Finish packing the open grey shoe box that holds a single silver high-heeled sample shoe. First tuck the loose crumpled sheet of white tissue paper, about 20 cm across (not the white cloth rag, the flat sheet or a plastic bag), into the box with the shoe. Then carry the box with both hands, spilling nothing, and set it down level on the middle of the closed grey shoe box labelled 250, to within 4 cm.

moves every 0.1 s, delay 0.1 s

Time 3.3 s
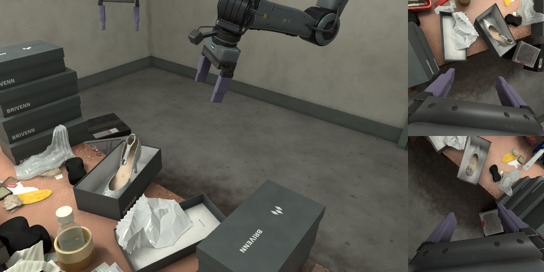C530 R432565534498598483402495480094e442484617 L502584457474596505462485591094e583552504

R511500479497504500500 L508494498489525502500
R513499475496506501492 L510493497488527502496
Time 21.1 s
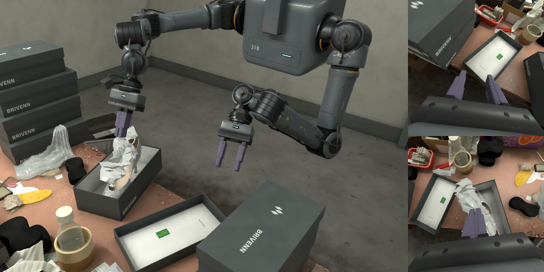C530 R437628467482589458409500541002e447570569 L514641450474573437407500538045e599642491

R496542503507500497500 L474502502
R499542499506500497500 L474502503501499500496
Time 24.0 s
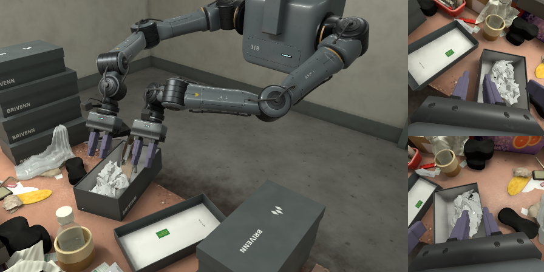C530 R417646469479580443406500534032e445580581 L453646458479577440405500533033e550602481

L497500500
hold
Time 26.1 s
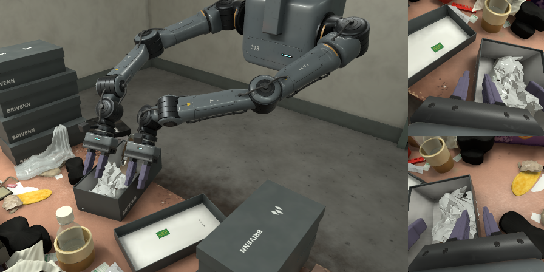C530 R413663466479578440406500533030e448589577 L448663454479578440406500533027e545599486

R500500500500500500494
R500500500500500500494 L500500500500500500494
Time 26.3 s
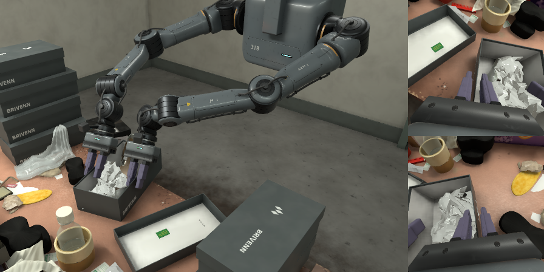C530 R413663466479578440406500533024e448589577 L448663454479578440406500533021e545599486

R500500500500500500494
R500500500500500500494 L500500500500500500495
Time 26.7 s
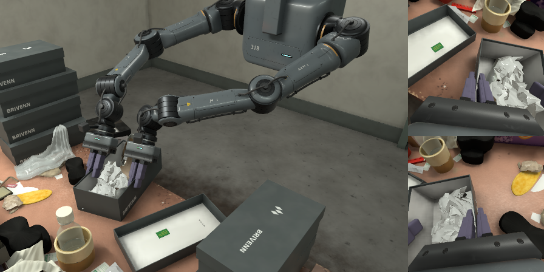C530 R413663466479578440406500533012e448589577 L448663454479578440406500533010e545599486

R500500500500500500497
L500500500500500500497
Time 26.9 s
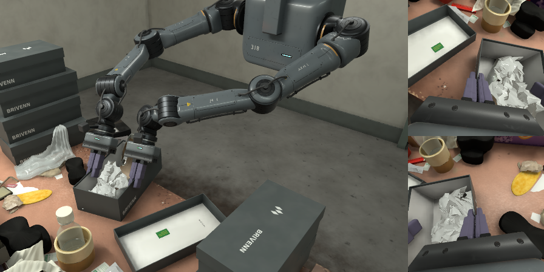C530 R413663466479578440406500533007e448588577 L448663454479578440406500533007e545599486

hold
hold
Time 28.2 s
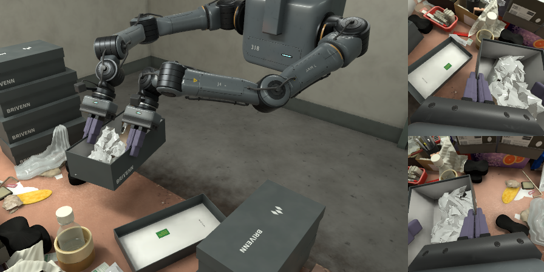C530 R416628464473578443409499542006e445574578 L450628449474578443409500542007e548594477

R523467480500507499500 L518467471500507499500
R527475477500508499500 L521474466500508499500
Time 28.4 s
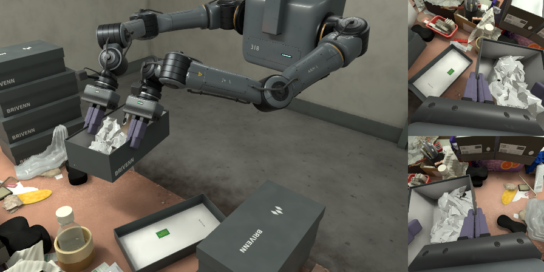C530 R419619462470578445411499546006e446569574 L452619445471578444411500546007e549593475

R530482474500509500500 L523482463500509500500e516505483
R531488472500509500500 L525488462500509500500e519512485
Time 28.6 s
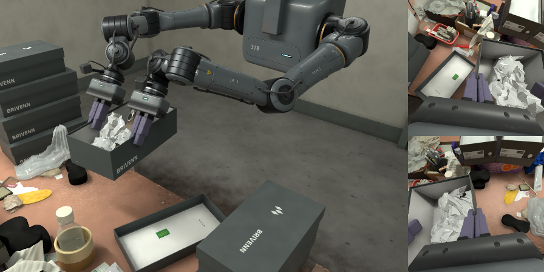C530 R425613456467578446414500552006e448566567 L457613437467578446415500552007e552593471

R533494471500509500500 L527493461500509499500e520516488
R533498471500508500500 L527497462500508499500e520512487
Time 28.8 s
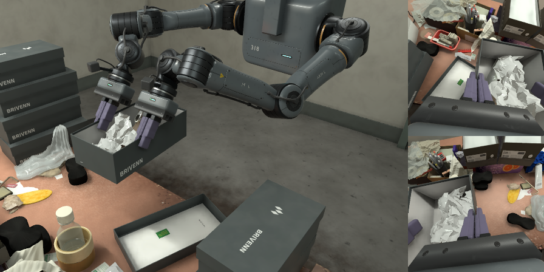C530 R431610450463578449418499558006e453564559 L462610429463578449419500558007e556596467

R533500471500508500500 L527499462500507500500e520509487
R533499470499508500500 L526499462500507500500e519505486
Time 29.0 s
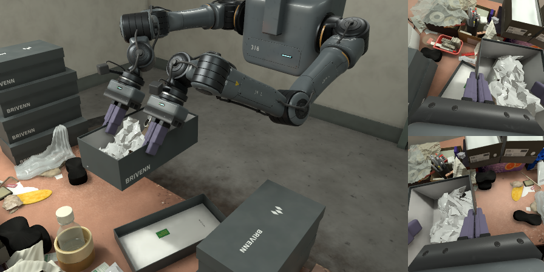C530 R439610444460578452422499563006e459563550 L468610421460578451423500563007e561599465

R534499470500508500500 L527500462500507499500e519500484
R534499471500507500500 L527500463500507499500e519496483
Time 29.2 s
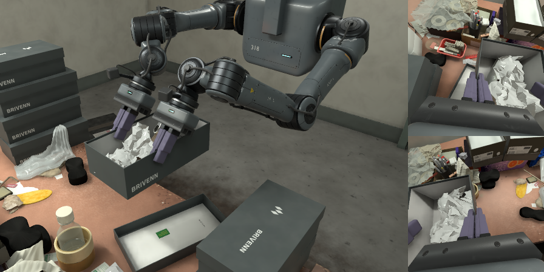C530 R446610437457578454427500568006e466562542 L473610412457578454426500568007e565601461

R533499471500507500500 L526499464500507500500
R530499473500507500500 L524500467500507499500
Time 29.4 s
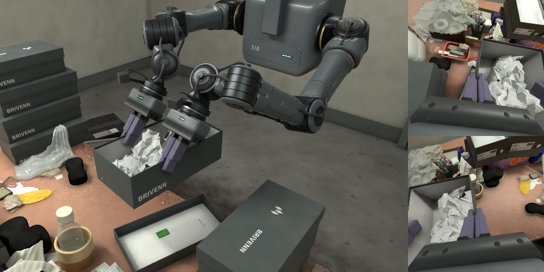C530 R453609430455578457431500572006e476560534 L479610404455578456430500572007e569600457

R524499479500505500500 L519499474500505499500
R516499486500503500500 L512500483500503500500
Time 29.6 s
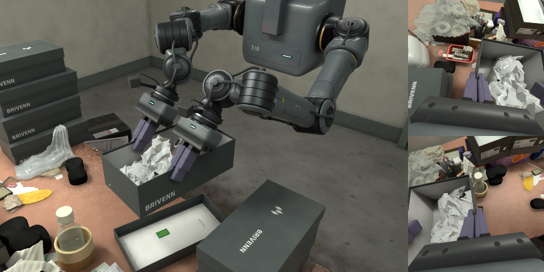C530 R460610424452578459435500576006e489559526 L485610396453578459435500576007e574599453

R507499494500502500500 L505500492
hold
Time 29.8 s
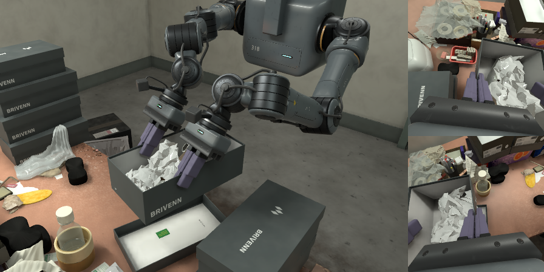C530 R464609421451578461437500578006e499557522 L488610392451578460437500577007e576597451

hold
hold
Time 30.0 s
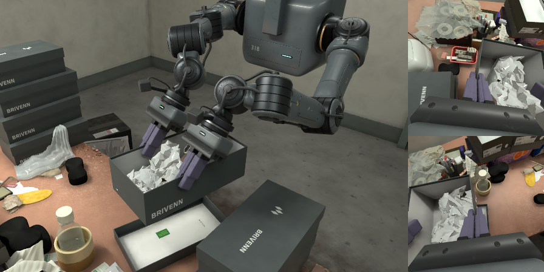C530 R465609421451578461438500578006e502557522 L488610392451578460437500578007e577597451

R500500499 L500500499500500499500
hold
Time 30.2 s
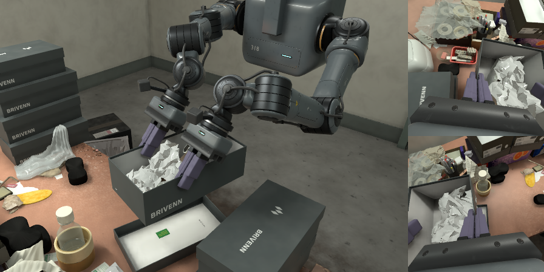C530 R464609421451578461437500578006e501557522 L488610392451578460437500578007e577597451

hold
L500499500
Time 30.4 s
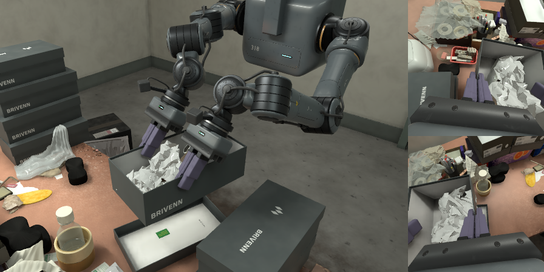C530 R464610420451578461437500578006e502557522 L488610392451578460437500578007e577597451

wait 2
B500501501
B500502502
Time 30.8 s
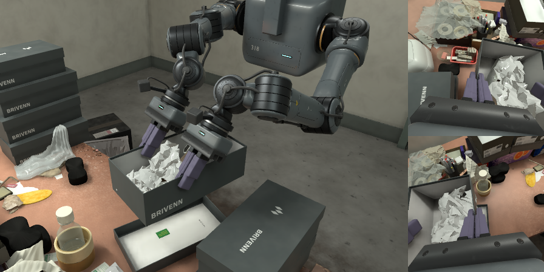C530 R464610420451578461437500578006e502557522 L488610392451578460437500578007e577597451

B500502503
B500502503
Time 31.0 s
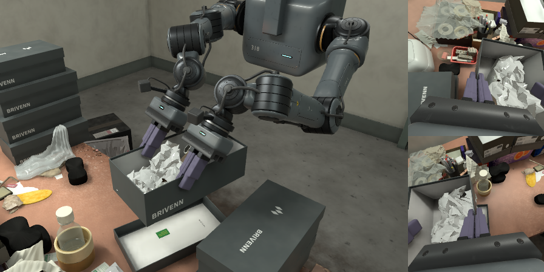C530 R465610420451578461437500578006e502557521 L489610391452578460437500577007e578597451

B500502504
B499503504
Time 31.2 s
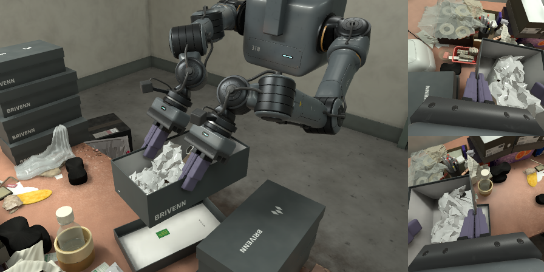C530 R466610419452578461437500577006e503557520 L490610390452578460436500577007e579597450

B499503505
L501500500 B500504505
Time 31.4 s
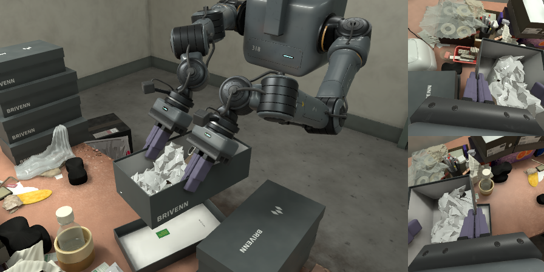C530 R467609418452578460436500577006e504557520 L491610389452578460436500577007e580597450

B500504505
B500504506
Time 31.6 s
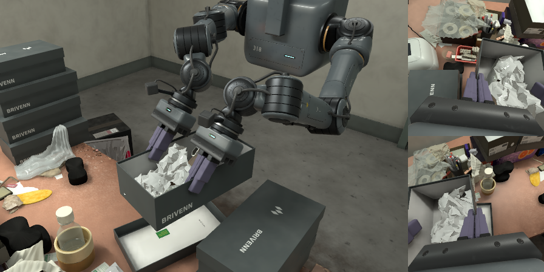C530 R470610417452578460436500576006e505557519 L494610388452578459435500576007e581597450

B500504506
B499505506
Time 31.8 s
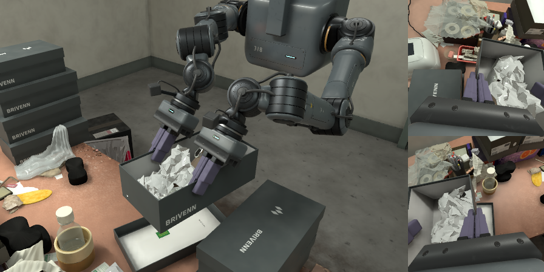C530 R471609415452578459435500576006e506557517 L496610387453578459435500576007e583597449

B499505507
B500505508
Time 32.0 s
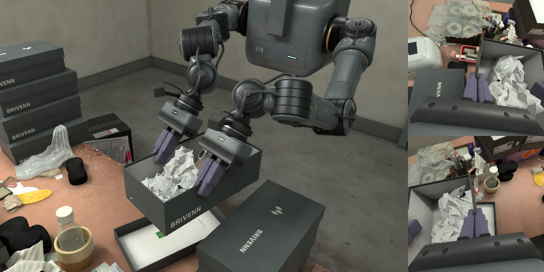C530 R474610413453578459434500575006e507557516 L498610386453578458434500575007e585597449

B500505507
B499505507
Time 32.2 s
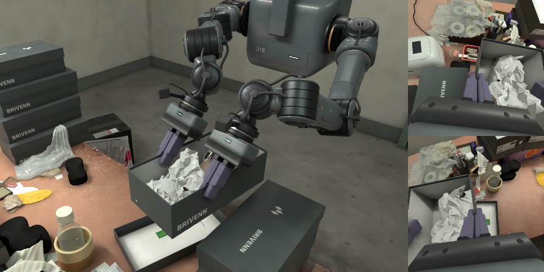C530 R477610411453578458433500574006e509557515 L502610384454578458433500574007e587597448

B499505507
B500505508
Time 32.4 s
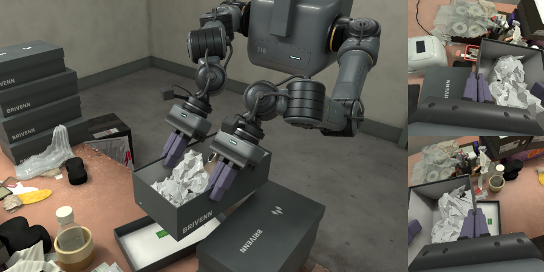C530 R479609410454578458433500574006e510557513 L504610382454578457432500574007e589597447

B500505508
B500506507
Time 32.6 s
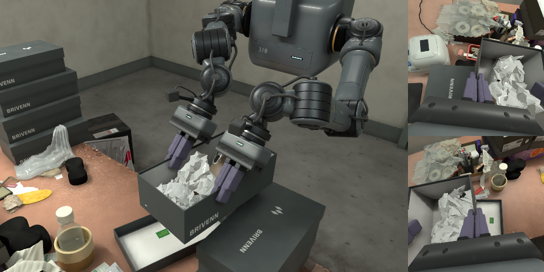C530 R482610408454578457432500573006e512557512 L508610381455578457431500573007e592597447

B499506507
B499505507
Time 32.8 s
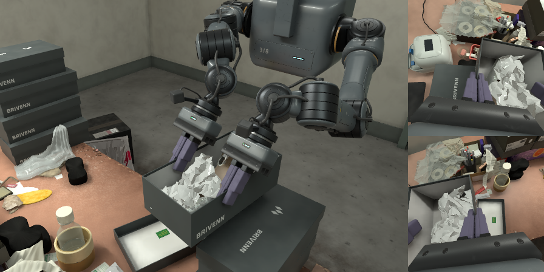C530 R484609406455578457431500572006e513557510 L511610379455578456431500572007e594597446

B500504507
B500504507
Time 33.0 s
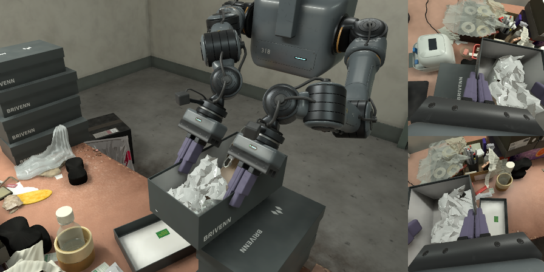C530 R488610404455578456430500571006e515557509 L514610378456578456430500571007e596597446

B500505506
B499505506
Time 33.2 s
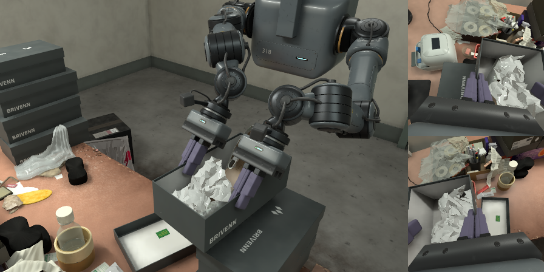C530 R490610403456578456429500571006e516557507 L516610377456578455429500570007e598597445

B499504506
B500503505
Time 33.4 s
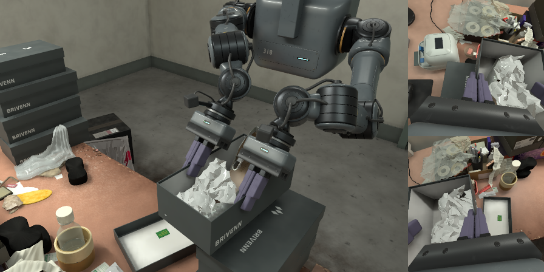C530 R492609401456578456429500570006e518557506 L519610375456578455428500570007e600597445

B500503504
B500503504
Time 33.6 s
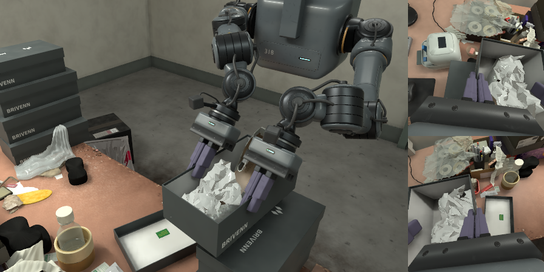C530 R494610400456578455428500569006e519557505 L521610375457578455428500569007e602597445

B500503504
B500502503
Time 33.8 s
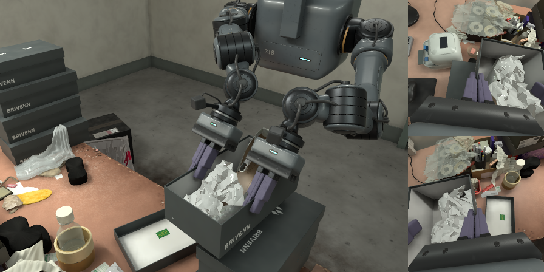C530 R496609399457578455428500569006e520557505 L523610374457578454427500569007e603597444

B500502503
hold
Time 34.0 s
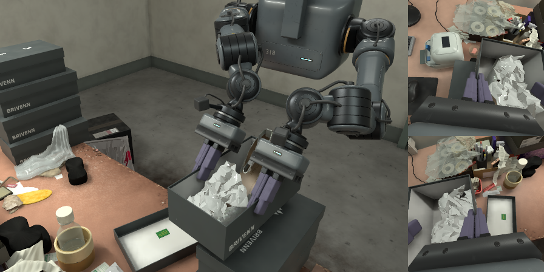C530 R497610398457578455427500569006e520557504 L525610373457578454427500568007e604597444

B500501501
hold
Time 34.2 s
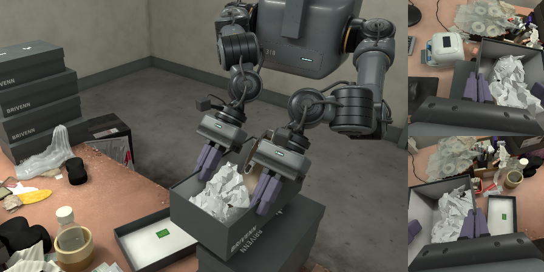C530 R498610398457578455427500568006e521557503 L525610373457578454427500568007e605597444

B499500501
B499501501
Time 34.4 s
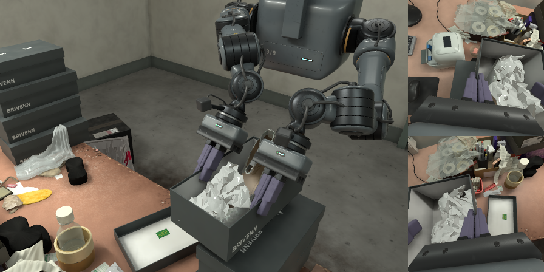C530 R498610398457578454427500568006e521557503 L526610373458578454427500568007e605597444

B500502502
B500502504
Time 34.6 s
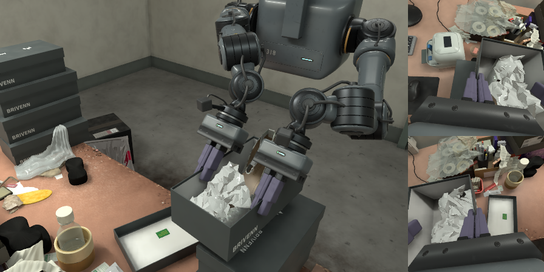C530 R498610398457578454427500568006e521557503 L526610373458578454427500568007e606597444

B500503505
B500504505
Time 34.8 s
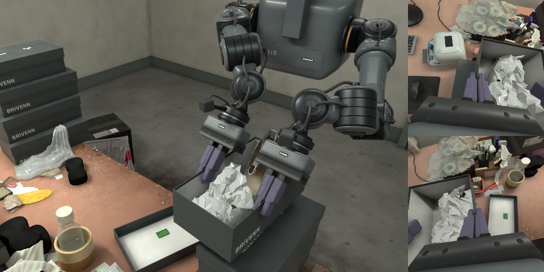C530 R500610397457578454426500568006e522557503 L527610372458578454426500568007e607597444

B500505506
B499505507
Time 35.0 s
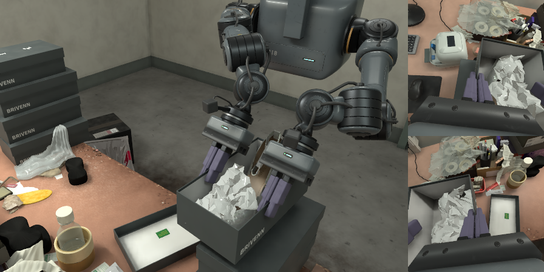C530 R502610396458578454426500567006e523557502 L530610371458578453426500567007e608597444

B499505507
B500505507
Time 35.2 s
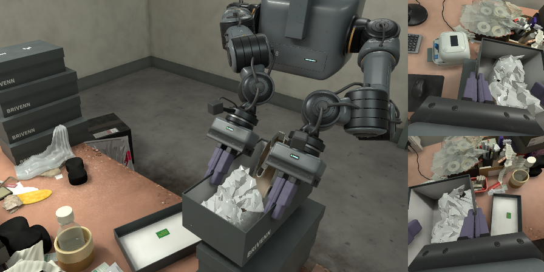C530 R505609394458578453425500566006e525557500 L533610370459578453425500566007e610597443

B500504507
B500504506
